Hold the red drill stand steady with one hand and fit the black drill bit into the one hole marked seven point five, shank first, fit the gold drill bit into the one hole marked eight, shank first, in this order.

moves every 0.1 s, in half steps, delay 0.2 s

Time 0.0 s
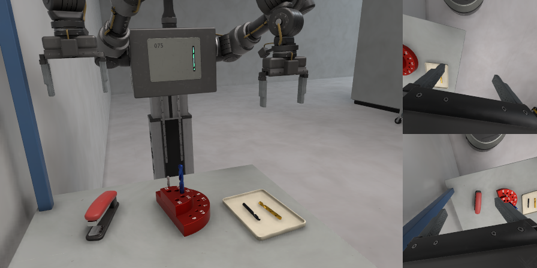C517 R425523420500600500596500528110e451450476 L556540449500600500596500527110e579465505

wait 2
Re493486507
Re489476511
R502500502500502498460e486474512 L500500502500502500500
R507502505499504494460e493480511 L500498502500506498500
R515506508495508489460e494480513 L500500502500514496500e490484501
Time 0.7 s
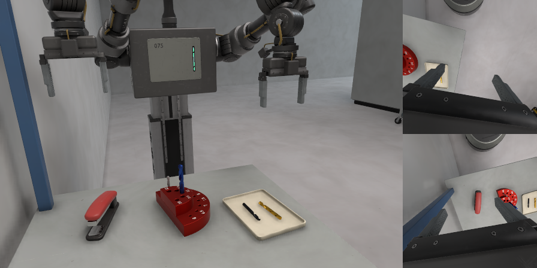C517 R425523420500600500596500528110e450448477 L556540449500600500596500527110e579465505

R527510509492512481460e496474520 L500500502501524494500e484472502
R534514514491518475460e489466523 L501500504501532492500e479466505
R540514517490520470460e487466523 L501500504501538492500e473460505
R544516520488522468460e489470523 L501500504503540492500
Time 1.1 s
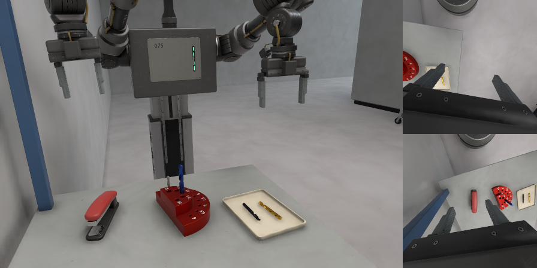C517 R429525422509600497597492522070e449444479 L556540449503600500599497516110e577462505

R546516518486522466460e490476519 L501500504503542490500e477472503
R546516518488524466469e488478515 L501502504501542490500
R544514516488524466500e489484511 L502502502501542490500
R544514518488524466500e491490505 L504500502501540490500
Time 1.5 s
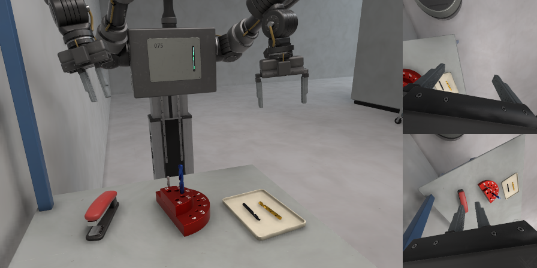C517 R437528425529595486596472509017e447438483 L557540450509600500599491489110e572456506

R544516518488522466500 L502500502501540490500
R544514516488522466500 L501500504501542490500
R542514515488524466500 L501502504503542490500
R539512511492524467500 L502500502503542490500
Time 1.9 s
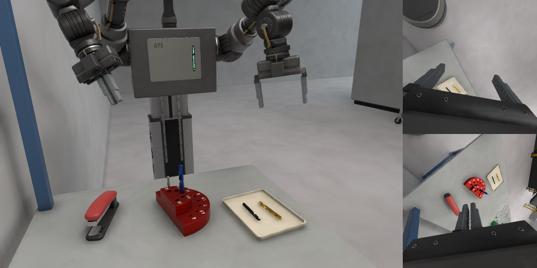C517 R446531428546584473587452498006e445436485 L557541451516599498591485462110e570453506

R535510508498524469500 L502500502501542490500
R528506500506524470500 L502500502501542490500
R523500491511526473500 L502502502501540490500
R522498485517526474500 L500502502503540490500
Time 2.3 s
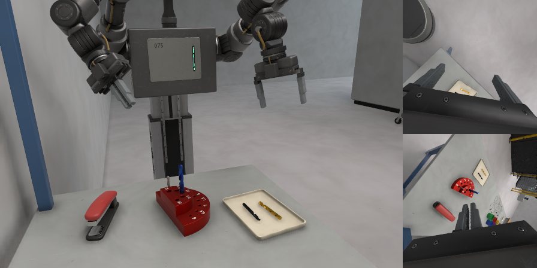C517 R454533430557572461574434487006e444437483 L557541451521598494575480438110e569451507

R518496482521526474500 L500500502503542490500
R517496480521526474500 L502500502503542490500
R517496480521526474500e487504490 L502500502501540492500
R517496480523526475500e487504490 L500500502501540492500
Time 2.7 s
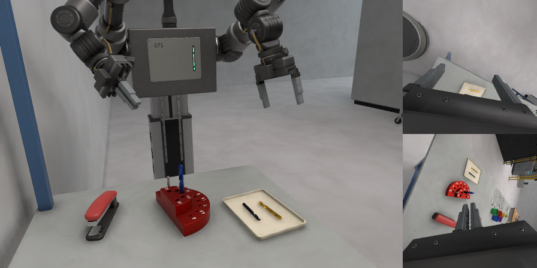C517 R458533427562566458557425466006e443439480 L558541452525596489554477419110e568449508

R516496482523526477500e491504491 L500500502501542490500e515506506
R517494480521526476500 L498500498501542490460
R517496480521526474500 L495502491503542490460
R517496480523526475500 L491500479503540490460
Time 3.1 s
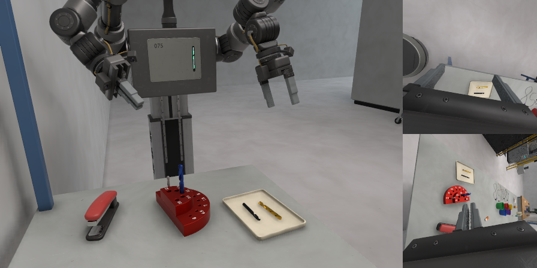C517 R461532423565562457537424447006e441440478 L558541452527595483528475407110e569448509

R515496480523526475500 L480498465501540488460
R515496480523526475500e511512495 L472498450501540488460
R515496478521526476500e515516494 L469500442501540488460e463514471
R515496480521526476500e517514496 L468498435501542488470e464522467
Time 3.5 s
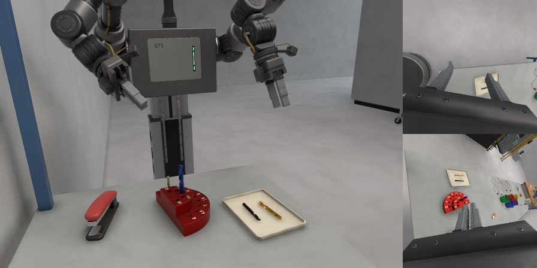C517 R464531419568558454513429431006e440441476 L555541447528593477499476403067e568449508

R515496480519524478500e512512498 L466498433502542486500e462522469
R512498485516520482500e510510497 L466498435502540486500e455516472
R507498489512514487500e508506499 L464498435500540488500e455514476
R503498494507508491500e504504500 L464498435500540488500e463522473
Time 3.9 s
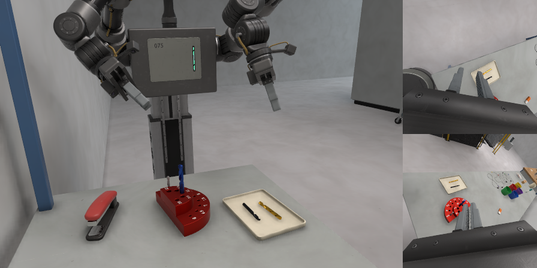C517 R467531415568554451490439421006e443444475 L549541435529591471471479407030e561452502

R502498498502504496500 L466498433500542488500e465528475
L466498433501542488500e461524477
L468498433501540488500e456522478
R500500500 L464496435500540486500e459530477
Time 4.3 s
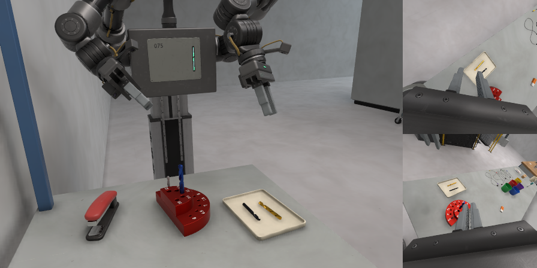C517 R468530414568553449483444419006e444445475 L542541422527589464445483418030e552457497

L462498435500540486500e461536477
L462498435500542488500e465538477
L466498435501542488500e461544477
L468498437501540488500e457550476
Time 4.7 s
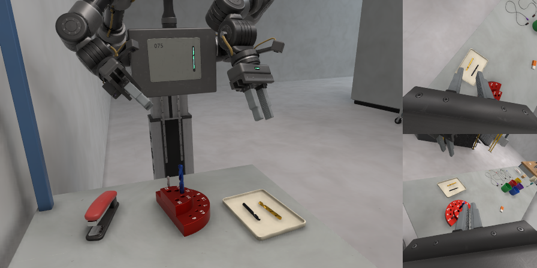C517 R468530414568553449483444419006e444445475 L535540409524587458424490436030e544462493

L469500442501536488500e450550480
L474500452501530490500e453542486
L480500463499522492500e459534489
L487498478499514496500e475522493
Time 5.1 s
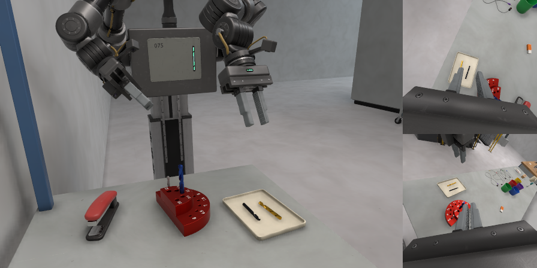C517 R468530414568553449483444419006e444445475 L528540397519586453409498458030e535471488

hold
hold
hold
hold
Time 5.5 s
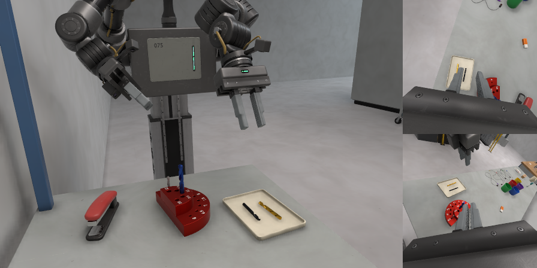C517 R468530414568553449483444419006e444445475 L526540393518586452406500466030e529476487

L500500500
R500506500e498506500 L500506500e500506500
R500516500e498518500 L500516500e498518500
R500530500e500532500 L500530500e498532500
R500544500e500542498 L500544500e500542500
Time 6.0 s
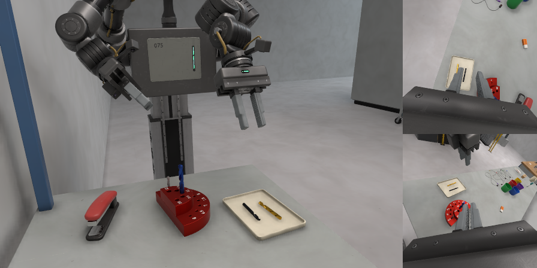C517 R468531414568553449483444419006e444445475 L526540393518586451406500466030e529476487

R500556500e499552494 L500556500e502550498
R500556500e499552494 L502556500e502550498
R500550500e500548498 L500550500e502548500
R500544502e500546500 L500544500e500544500
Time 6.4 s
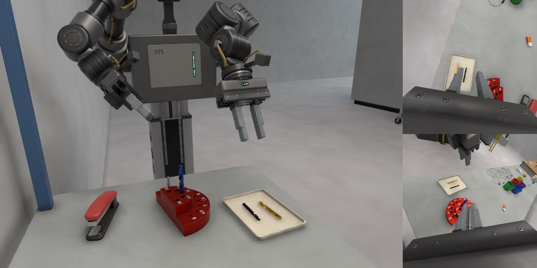C517 R468539414568553449483444419006e444453475 L526548393518586451406500466030e529484487

R500544502e500546500 L500544502e500546500
R500542500e500544502 L500540502e500544500
R500546500e500546500 L500546500e500546500
R500542500e500544502 L500544500e498544500
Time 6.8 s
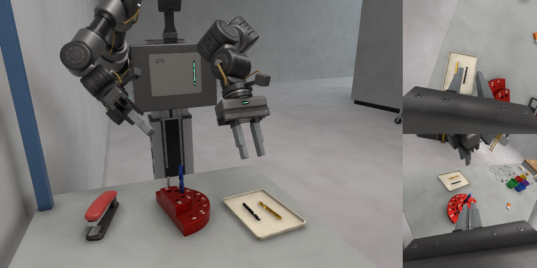C517 R468548414568553449483444419006e444462474 L526558393518586451406500466030e530493487

R500546500e500546500 L500546500e498546500
R500546500e500548500 L500546500e500546500
R500546502e500548500 L500546500e500546500
R500544500e500546500 L500544500e500546500
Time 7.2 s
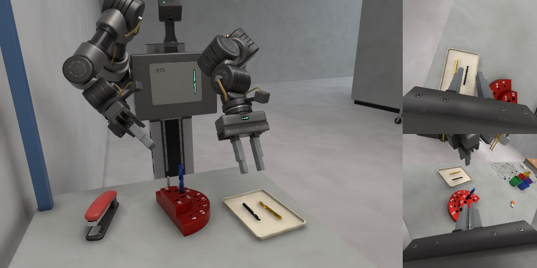C517 R468557414568553449483444419006e444471474 L526566393518586451406500466030e530502487

R500544500e500544502 L500542500e500546500
R500538500e499540506 L500536502e498542502
R500524502e501530508 L500526502e496532501
R500510502
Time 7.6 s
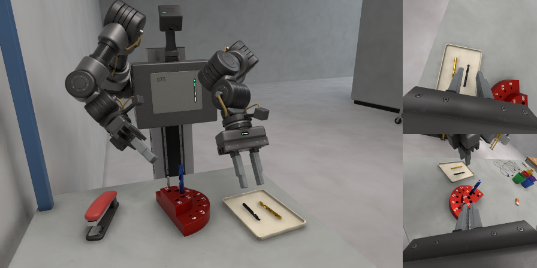C517 R468566414568553449483444419006e444480474 L526575393518586451406500466030e529511487

hold
hold
hold
hold
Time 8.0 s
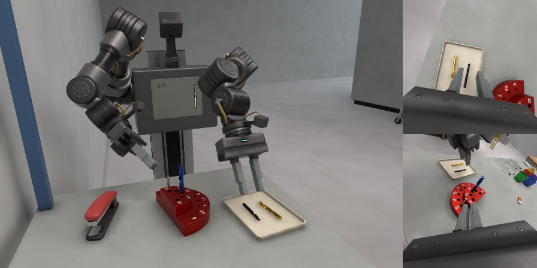C517 R468569414568553449483443419006e444484475 L526578393518585451406500466030e529515487

L500502500500500500492
R502508498 L500506500
R507518495 L500514500
R513534492 L502526500
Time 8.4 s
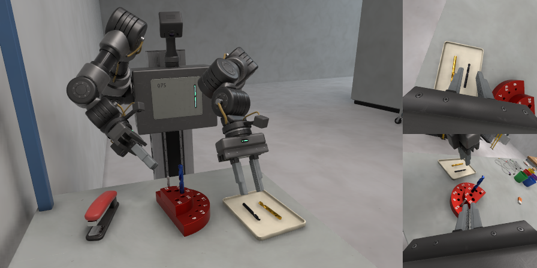C517 R468569414568553449483444419006e444484475 L526579393518586451406500466030e529515487

R518546488e521542480 L502538500
R518552488e523548479 L502542500
R515550490e523548481 L500542502
R511540493 L500534502
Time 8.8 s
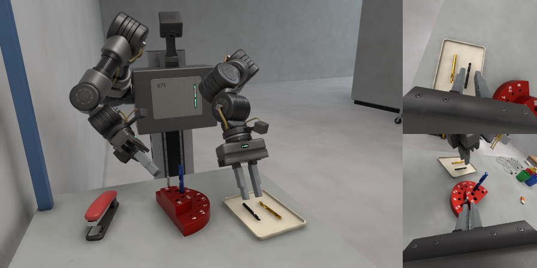C517 R470575412568553449483444419006e446489473 L526583393518586451406500466022e530517487

R506530497 L500526502
R502518498 L500516500
R500510500 L500508500
hold
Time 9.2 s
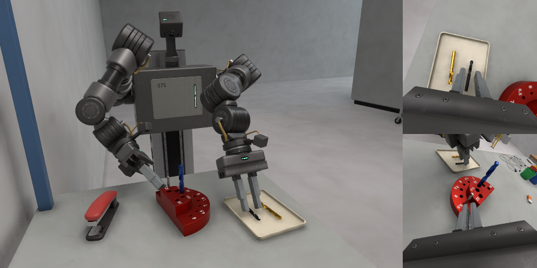C517 R472583411568553449483444419006e449496470 L526590393518586451406500466022e532521486

hold
L500502498502500500478
hold
hold
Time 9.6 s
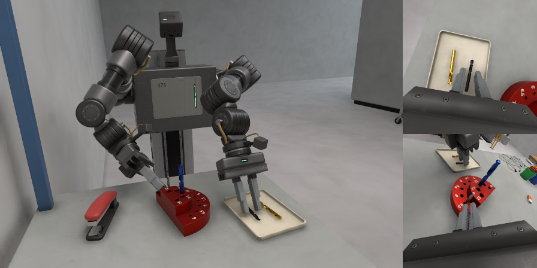C517 R472584411569552449483443419005e449497469 L526591394518585451406500466022e532522486

hold
hold
hold
hold
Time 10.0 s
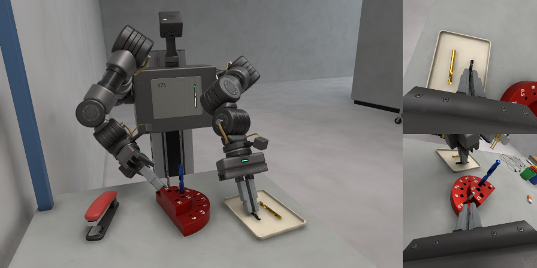C517 R472584411569552449483443419005e449497469 L526591394518586452406500466006e531522486

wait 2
L500494500
L500486502
L499478512500502500500
L495476528500506500500
L487480553500512500500
L481486574500516500500
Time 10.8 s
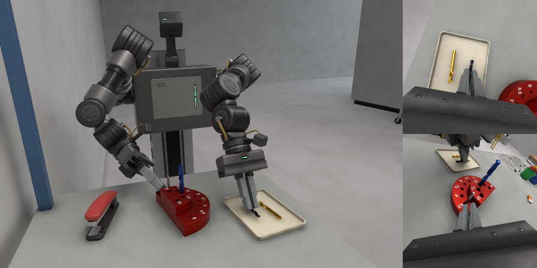C517 R472584411569552449483443419005e449497469 L526589394517586452406500466006e532520486

L474492595500522500500
L472500607502524500500
L473506605502524500500e569462531
L476514594502520500500e551476525
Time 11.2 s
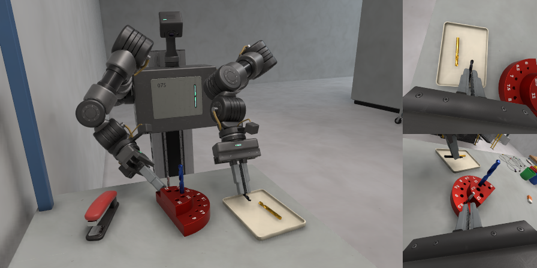C517 R472584411569552449483443419005e449497469 L522586408513585449403500476006e548509490

L479520572502516500500e534488516
L486526551502510500500e523504507
L493528525502506500500e510506501
L499526510e504510497
